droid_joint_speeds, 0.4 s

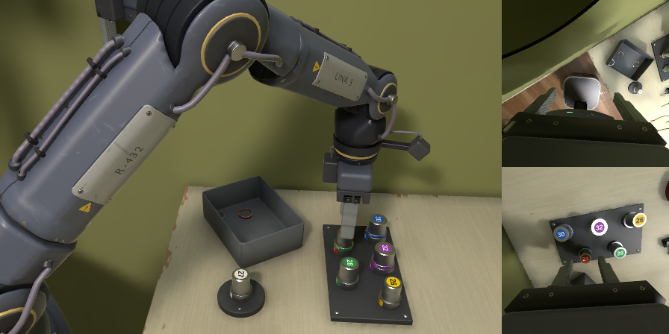R joints 9 40 -8 76 -17 61 53, 545 -359 77, 0 -1 -100, -87 -50 0, 48. L joints -38 33 -1 72 -15 87 40, 446 -11 286, 0 0 -100, 0 -100 0, 110. Torso joints 469. Camera -46 -632 586, 66 52 -54, 62 -78 0

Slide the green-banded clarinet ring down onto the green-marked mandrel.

[0.02, 0.04, 0.00, 0.02, 0.00, -0.06, 0.00, 0.57, 0.00, 0.00, 0.00, 0.00, 0.00, 0.00, 0.00, 0.00, 0.000]
